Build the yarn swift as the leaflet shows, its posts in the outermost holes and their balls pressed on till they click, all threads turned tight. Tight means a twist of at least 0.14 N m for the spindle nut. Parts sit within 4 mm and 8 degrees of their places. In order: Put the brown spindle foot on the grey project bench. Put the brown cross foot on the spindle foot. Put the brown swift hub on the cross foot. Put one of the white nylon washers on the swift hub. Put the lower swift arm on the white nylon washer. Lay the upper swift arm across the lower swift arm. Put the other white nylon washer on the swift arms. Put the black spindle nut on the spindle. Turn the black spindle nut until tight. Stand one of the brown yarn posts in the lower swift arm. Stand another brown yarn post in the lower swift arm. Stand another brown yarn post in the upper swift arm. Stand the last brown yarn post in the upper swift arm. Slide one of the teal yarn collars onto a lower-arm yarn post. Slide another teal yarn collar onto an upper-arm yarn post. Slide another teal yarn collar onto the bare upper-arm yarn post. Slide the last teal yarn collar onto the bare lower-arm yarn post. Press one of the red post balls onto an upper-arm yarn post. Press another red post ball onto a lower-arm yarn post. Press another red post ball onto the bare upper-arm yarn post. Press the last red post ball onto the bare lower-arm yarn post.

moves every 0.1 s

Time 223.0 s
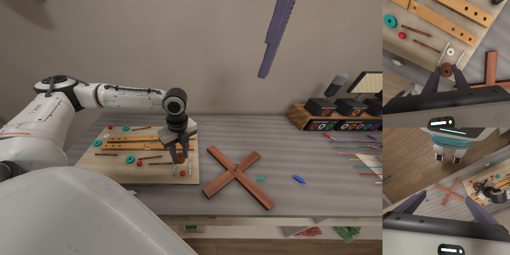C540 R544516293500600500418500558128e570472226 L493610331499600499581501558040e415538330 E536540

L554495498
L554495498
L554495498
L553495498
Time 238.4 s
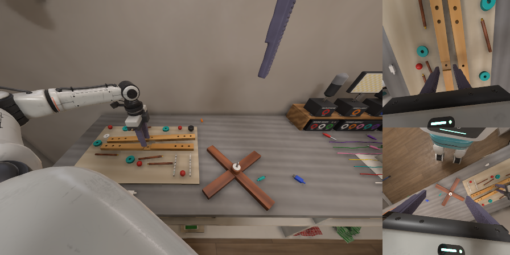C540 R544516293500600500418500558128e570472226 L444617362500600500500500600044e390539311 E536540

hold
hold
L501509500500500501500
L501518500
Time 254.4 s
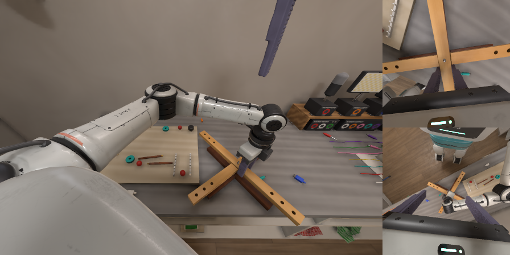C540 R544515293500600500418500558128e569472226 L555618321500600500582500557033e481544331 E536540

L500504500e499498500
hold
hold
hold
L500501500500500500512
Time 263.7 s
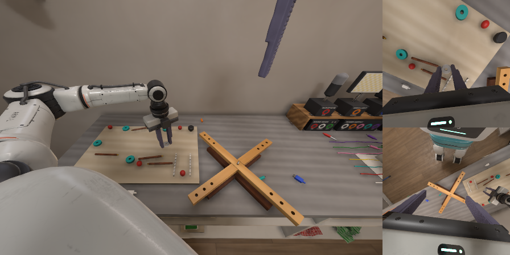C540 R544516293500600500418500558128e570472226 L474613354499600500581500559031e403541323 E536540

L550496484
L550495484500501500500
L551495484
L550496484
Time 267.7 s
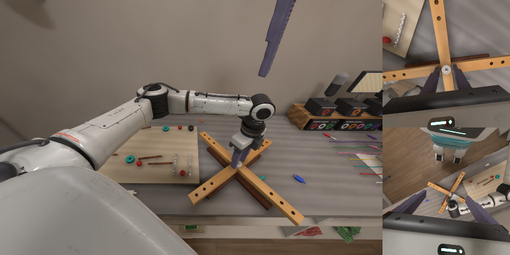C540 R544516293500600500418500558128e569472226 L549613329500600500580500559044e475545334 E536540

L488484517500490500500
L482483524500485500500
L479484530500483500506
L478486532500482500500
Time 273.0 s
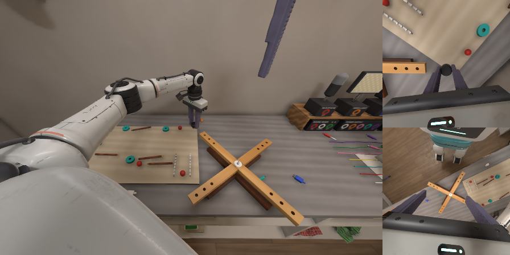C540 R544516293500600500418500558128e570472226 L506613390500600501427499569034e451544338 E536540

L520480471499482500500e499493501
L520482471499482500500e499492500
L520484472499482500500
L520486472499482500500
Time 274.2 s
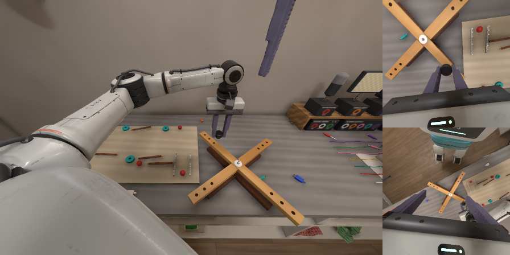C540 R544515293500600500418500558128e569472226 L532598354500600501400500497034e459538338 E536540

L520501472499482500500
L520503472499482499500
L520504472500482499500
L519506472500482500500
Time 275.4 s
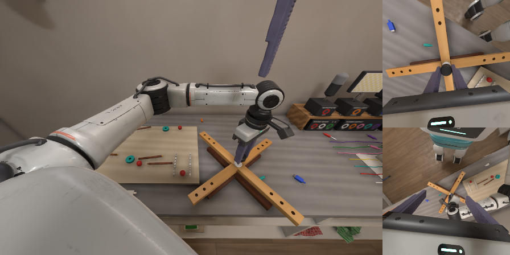C540 R544516293500600500418500558128e569472226 L550604328500600500418500442034e475541334 E536540

L499503501
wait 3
L500500500
hold
hold
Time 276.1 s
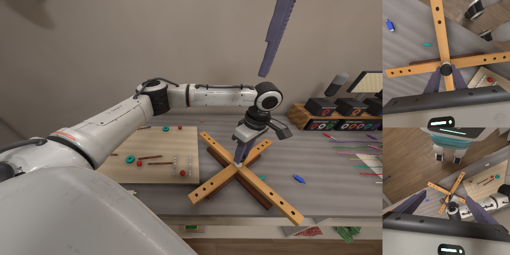C540 R544516293500600500418500558128e570472226 L550605328500600500418500442034e475542334 E536540

L500504500
L499508500
L499509500
L500507501
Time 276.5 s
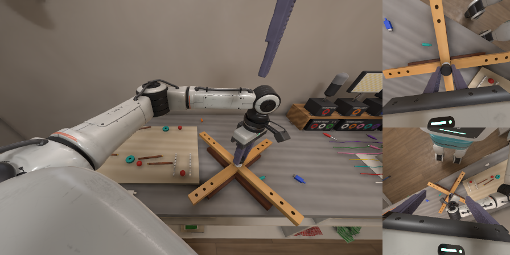C540 R544516293500600500418500558128e570472226 L550608328500600500418500442034e475543334 E536540

L500505500
hold
hold
L500501500
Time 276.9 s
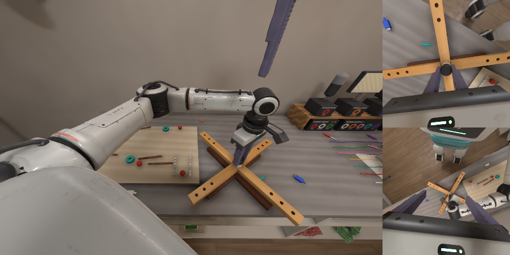C540 R544516293500600500418500558128e570472226 L550609328500600500418500442034e475544334 E536540

L500502500500504500500
L500502500500522500500
L500502500500542500500
L500502500500552500500e501498500
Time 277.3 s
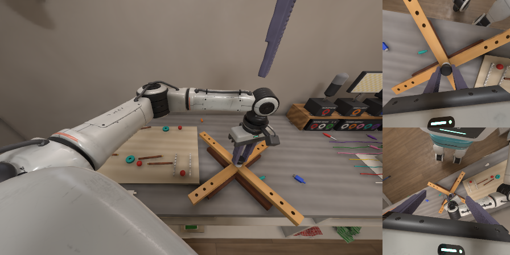C540 R544516293500600500418500558128e570472226 L550609328500600500402500481034e475544334 E536540

L500502500500554500500
L500502500500553500500
L500502500500553500500
L500502500500554500500e502498500
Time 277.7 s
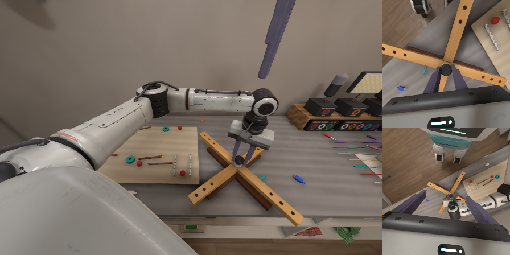C539 R544516293500600500418500558128e570472226 L550609328500600500419500558034e475544334 E536540

L500502500500554500500
L500502500500553500500
L500502500500553500500e502497500
L500502500500553500500
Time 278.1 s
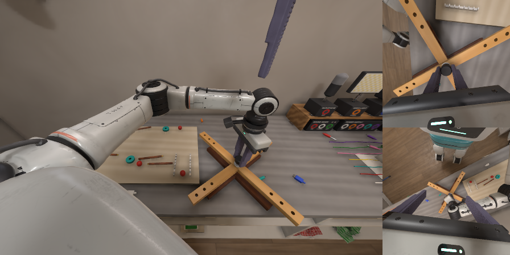C539 R544516293500600500418500558128e570472226 L550609328500600500486500599034e475542334 E536540

L500502500500554500500
L500502500500554500500
L500502500500553500500e501498500
L500502500500553500500
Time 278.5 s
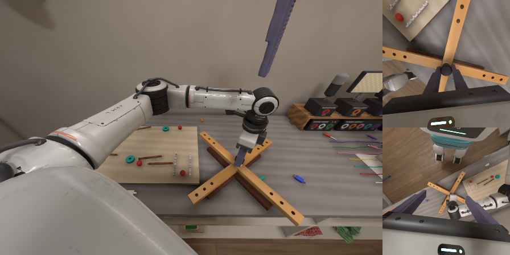C539 R544516293500600500418500558128e570472226 L550609328500600500562500579034e475542334 E536540

L500502500501553500500
L500502500501554500500
L500502500500554500500e501496500
L500502500500553500500
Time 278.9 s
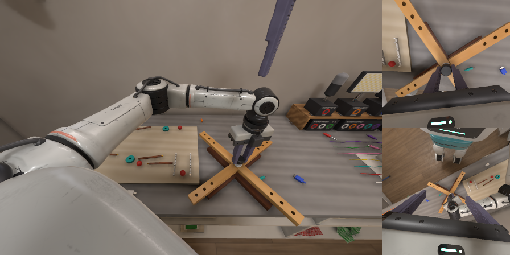C540 R544516293500600500418500558128e569472226 L550609328500600500600500510034e475541334 E536540

L500502500500553500500
L500502500500554500500
L500502500500554500500
L500502500500553500500e500499500
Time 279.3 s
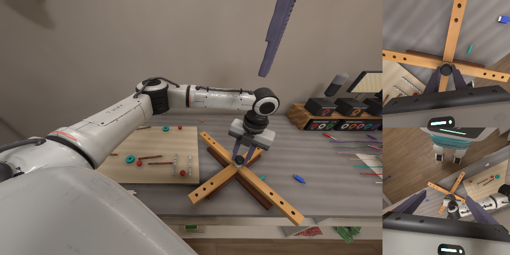C540 R544516293500600500418500558128e570472226 L550609328500600500582500443034e475541334 E536540

L500502500500553500500
L500502500500553500500
L500502500500550500500
L500502500500531500500e500499500
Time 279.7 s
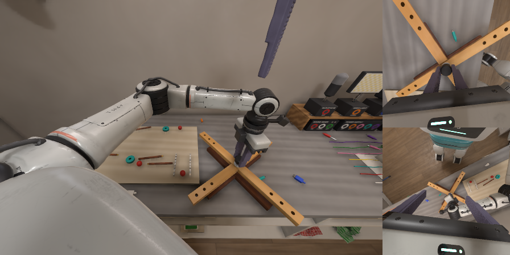C540 R544516293500600500418500558128e570472226 L550609328500600500512500401034e475541334 E536540

L500501500500511500500
hold
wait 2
L500500500500500500512
hold
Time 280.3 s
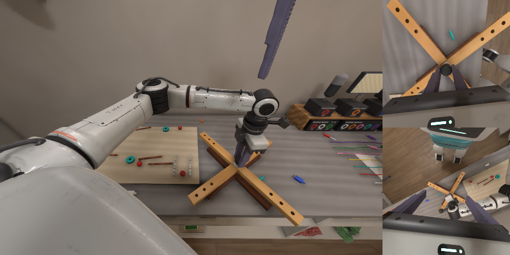C540 R544516293500600500418500558128e570472226 L550610328500600500508500400034e475541334 E536540

hold
hold
L500500500500497499500
L500500500500479499500
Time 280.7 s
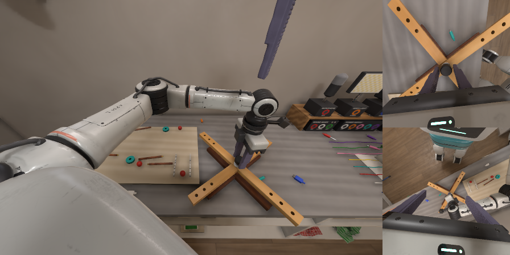C540 R544516293500600500418500558128e570472226 L550610328500600500514500401046e475541334 E536540

L500500500500459500500
L500500500500451500500e501499500
L501500500500450500500
L500499500500449500500
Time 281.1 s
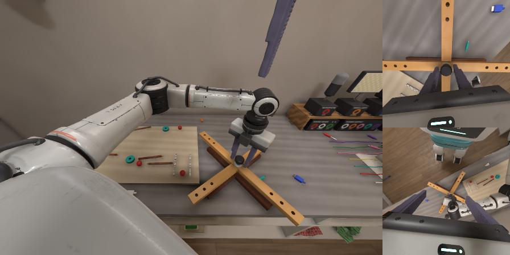C540 R544516293500600500418500558128e570472226 L550609328500600500577500436046e475541334 E536540

L500499500500449500500e500499500
L500500500500449500500
L500500500500449500500
L500500500500450500500
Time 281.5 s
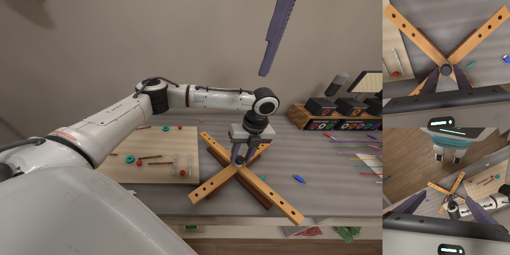C540 R544515293500600500418500558128e569472226 L550609328500600500600500509046e475541334 E536540

L500500500500450500500e500499500
L500501500500449500500
L500500500500449500500
L500500500500450500500e499501500
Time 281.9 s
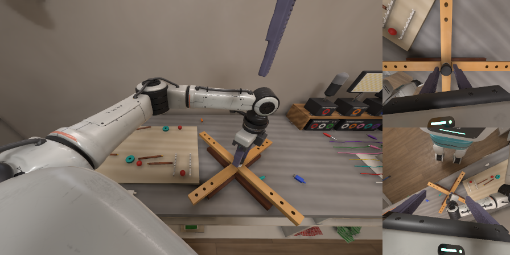C540 R544515293500600500418500558128e569472226 L550609328500600500565500576046e475542334 E536540

L500500500500450500500
L500500500500449500500
L500501499500449500500e500499500
L500500500500449500500
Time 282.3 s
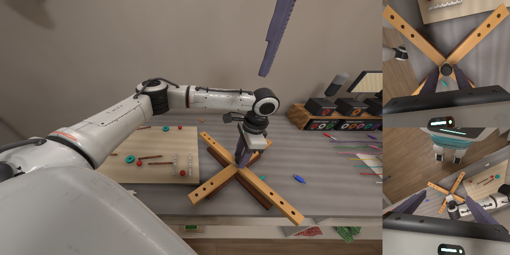C540 R544515293500600500418500558128e569472226 L550609328500600501494499600046e475542334 E536540

L500500500500450500500
L500500500499450500500
L500500500500449500500e499500500
L500500500500449500500
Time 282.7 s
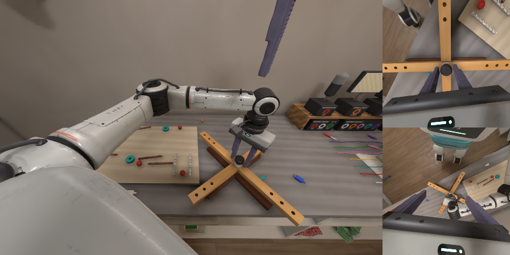C540 R544516293500600500418500558128e569472226 L550609328500600500426500567046e475542334 E536540

L500500500500450499500
L500500500500449500500
L500500500500449500500e500499500
L500500500500450500500
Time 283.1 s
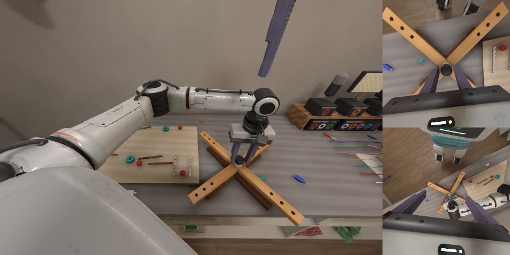C540 R544516293500600500418500558128e569472226 L550609328500600500400500497046e475543334 E536540

L500500500500450500500
L500500500500449500500
L500500500500449500500e499501500
L500500500500449499500
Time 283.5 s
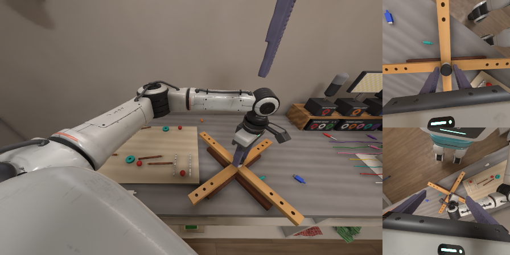C540 R544516293500600500418500558128e569472226 L550609328500600500431500428046e475544334 E536540

L500500500500453499500
L500500500500471500500
L500500500
L500500500500499500500
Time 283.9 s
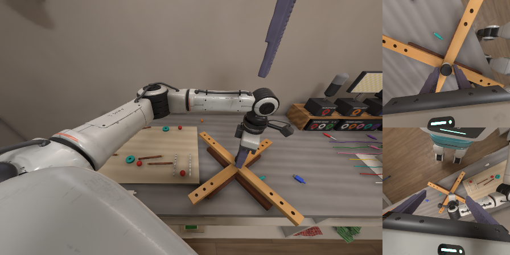C540 R544516293500600500418500558128e570472226 L550609328500600500461500408046e475545334 E536540

L500500500500500500460
L500500500500500500460
L500500500500500500460
L500500500500500500460
L500500500500500500490
L500500500500500500490
L500500500500500500490
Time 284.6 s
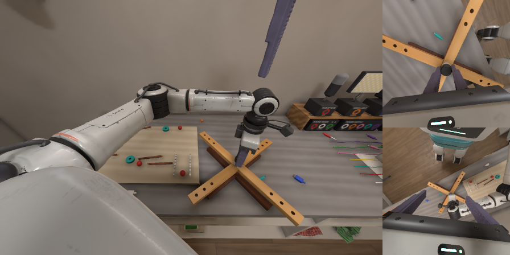C540 R544516293500600500418500558128e570472226 L550609328500600500461500408034e475545334 E536540

L500502500
L500503500500504500500
L500503500500522500500e501498500
L500503500500541500500
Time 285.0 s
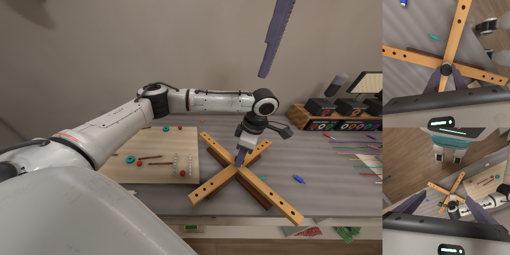C539 R544516293500600500418500558128e570472226 L550610328500600500441500419034e475545334 E536540

L500503500500549500500
L500503500500551500500e501499500
L500503500500551500500
L500503500500551500500
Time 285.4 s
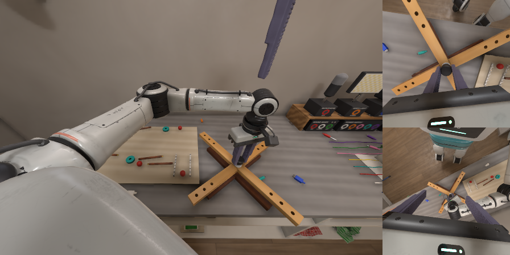C539 R544516293500600500418500558128e570472226 L550610328500600500402500482034e475544334 E536540

L500503500500552500500e501498500
L500503500500552500500
L500503500500551500500
L500503500500551500500
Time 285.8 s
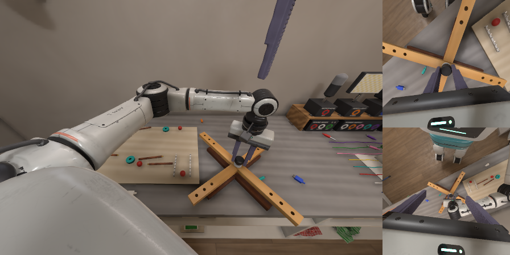C539 R544516293500600500418500558128e570472226 L550610328500600500417500556034e475544334 E536540

L500503500500552500500e501498500
L500503500500552500500
L501503500500551500500
L501503500500551500500
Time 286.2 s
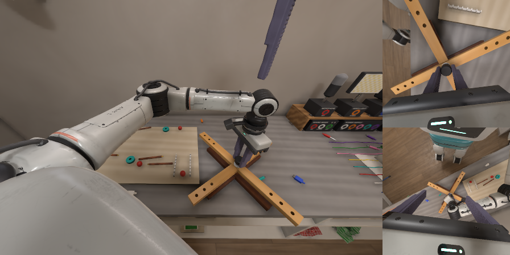C539 R544516293500600500418500558128e570472226 L550610328500600500480500598034e475543334 E536540

L501503500500552500500e501499500
L501503500500552500500
L500503500500551500500
L500503500500551500500e500499500
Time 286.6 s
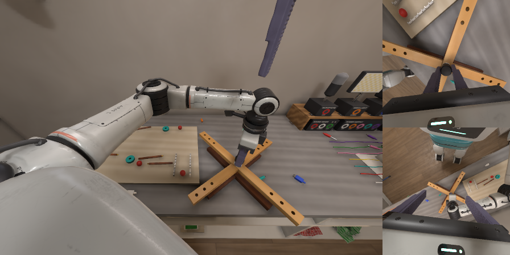C540 R544516293500600500418500558128e570472226 L550609328500600500554500584034e475542334 E536540

L500503500500552500500
L501503500500552500500
L500503500500551500500e501500500
L500503499500551500500
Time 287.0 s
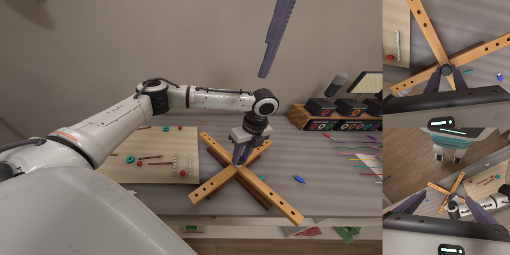C539 R544516293500600500418500558128e570472226 L550609328500600500597500522034e475542334 E536540

L500503499500551500500
L500503500500552500500e501499500
L500503500500552500500
L500502499500551500500
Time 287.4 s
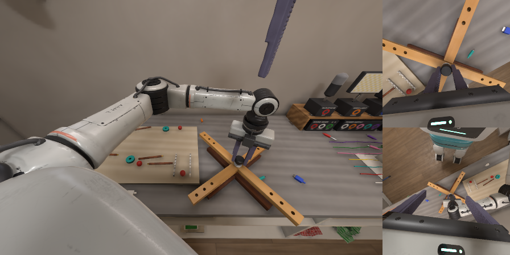C539 R544516293500600500418500558128e570472226 L550609328500600500585500448034e475541334 E536540

L500502500500551500500
L500502500500552500500e501499500
L500502500500552500500
L500502500500548500500
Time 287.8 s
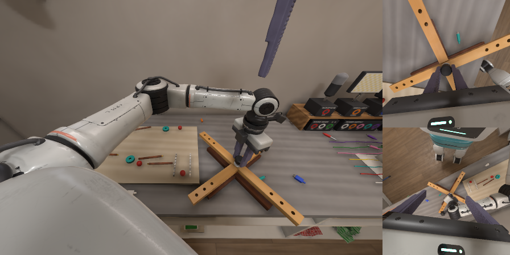C539 R544516293500600500418500558128e570472226 L550609328500600500525500403034e475541334 E536540

L500502500500530500500
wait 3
L500501500
L500500500500500500512
hold
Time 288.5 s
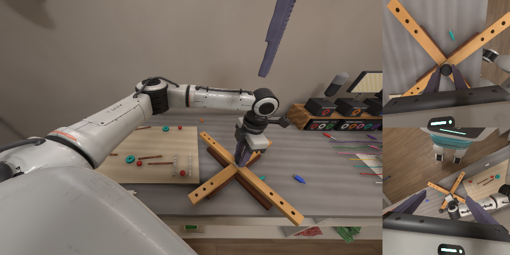C540 R544516293500600500418500558128e570472226 L550609328500600500508500400034e475541334 E536540

hold
hold
L500500500500497500500
L500500500500479500500e501497500
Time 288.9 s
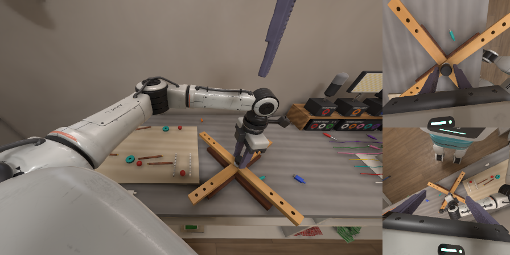C540 R544516293500600500418500558128e570472226 L550609328500600500514500401046e475541334 E536540

L500500500500459500500
L500500500500451500500
L500500500500450500500e500499500
L500500500500449500500
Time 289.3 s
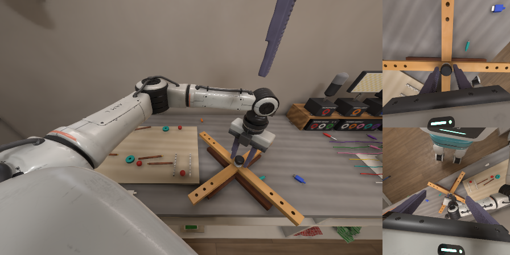C540 R544516293500600500418500558128e569472226 L550609328500600500577500436046e475540334 E536540

L500500500500449500500
L500501499500450500500
L500500500500450500500e500500500
L500500500500449500500
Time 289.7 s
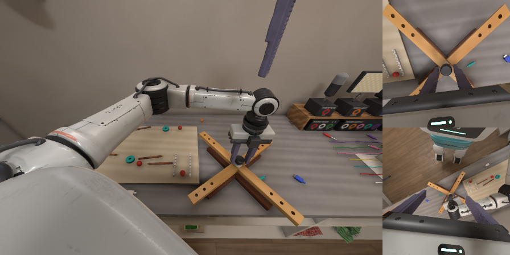C540 R544516292500600500418500558128e569472226 L550609328500600500600500508046e475541334 E536540

L500500500500449500500
L500500500500449500500e501498500
L500500500500450500500
L500500500500450500500
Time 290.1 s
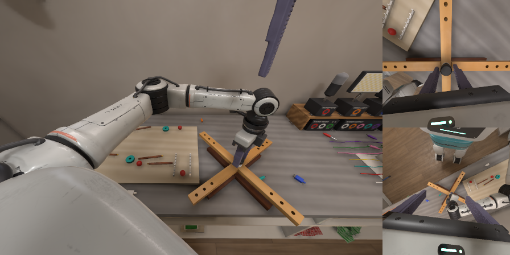C540 R544516293500600500418500558128e570472226 L550609328500600500566500575046e475541334 E536540

L500500500500449500500
L500500500500449500500
L500500500500450500500e500499500
L500500500500450500500
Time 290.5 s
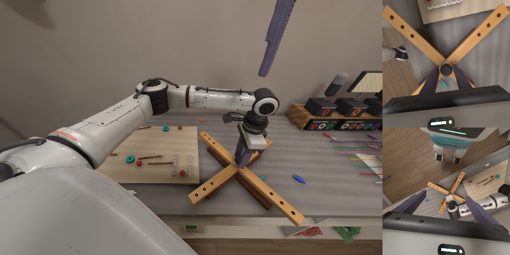C540 R544516293500600500418500558128e569472226 L550609328500600500495500600046e475542334 E536540

L500500500500449500500
L500501500500449500500
L500500500500449500500e499501500
L500500500500449500500
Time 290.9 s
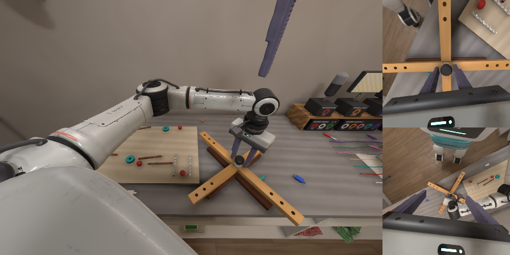C540 R544516293500600500418500558128e569472226 L550609328500600501426500567046e475542334 E536540

L500500500500450500500e500499500
L500500500500450499500
L500499500500449499500
L500500500499449500500
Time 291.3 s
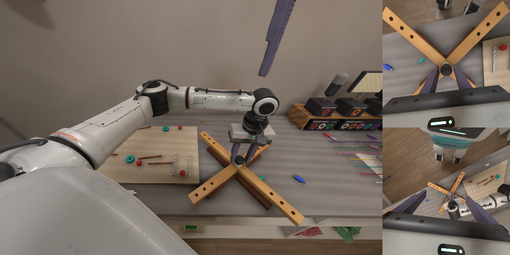C540 R544515293500600500418500558128e569472226 L550609328500600500400500497046e475543334 E536540

L500500500500450500500e500498500
L500500500500450500500
L500500500500449500500
L500500500500449500500
